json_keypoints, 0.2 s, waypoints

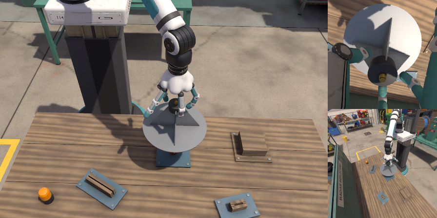R 543 414 298, 2 0 -100, 65 76 1, 69, tips 0 -43 146, 111 -36 131, 25 34 146, -25 34 146, -107 -35 134. Base. Camera 1183 374 976, -67 0 -74, -1 100 1
{"arm": {"points": [540.9, 414.5, 418.1, 514.3, 380.6, 297.6, 572.0, 448.2, 298.6], "thumb": [0.0, -42.6, 146.3], "index": [110.7, -36.0, 130.9], "middle": [25.0, 34.3, 146.4], "ring": [-24.6, 34.4, 146.5], "little": [-107.5, -35.0, 134.1]}, "base": [0.0, 0.0, 0.000]}

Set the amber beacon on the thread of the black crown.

{"arm": {"points": [540.6, 414.2, 418.2, 514.0, 380.2, 297.7, 572.0, 448.2, 298.8], "thumb": [0.0, -43.1, 146.3], "index": [112.4, -36.3, 129.3], "middle": [25.2, 34.3, 145.9], "ring": [-24.7, 34.5, 145.9], "little": [-112.0, -36.2, 129.7]}}
